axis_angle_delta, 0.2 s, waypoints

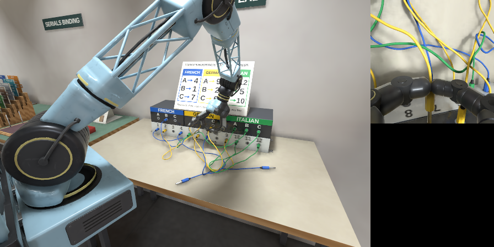R 720 69 115, -22 28 -93, -33 88 34, 0, tips 0 -14 158, 30 98 175, 0 8 161, -30 96 176. Base. Camera 6 -466 501, 66 66 -36, 70 -72 -2

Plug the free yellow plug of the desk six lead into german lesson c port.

position: 0.3 0.2 0.0; rotation: -0.61 0.36 -0.71 0.7; thumb: 0.0 0.6 -0.4; index: 0.0 -0.2 0.0; middle: 0.0 -1.2 -0.7; ring: 0.0 -0.1 0.1
base: 0.0 0.0 0.0
